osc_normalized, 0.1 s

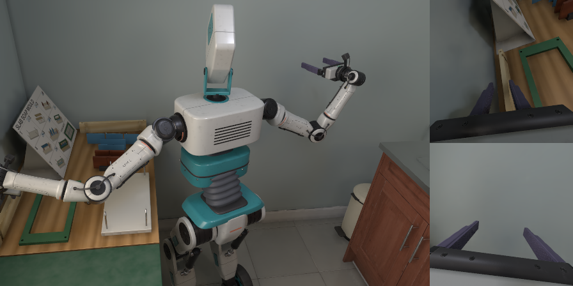R 174 -628 450, 100 -3 -7, -3 -100 7, 128. L 229 783 96, 66 -2 -75, -34 -90 -27, 44. Base. Camera -1021 718 1004, 71 -47 -52, -52 -85 7

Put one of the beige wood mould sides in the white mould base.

[0.000, 0.000, 0.000, 0.000, 0.000, 0.000, -1.00, -0.003, -0.009, -0.012, 0.000, 0.000, 0.000, 0.31, 0.000, 0.000, 0.000]
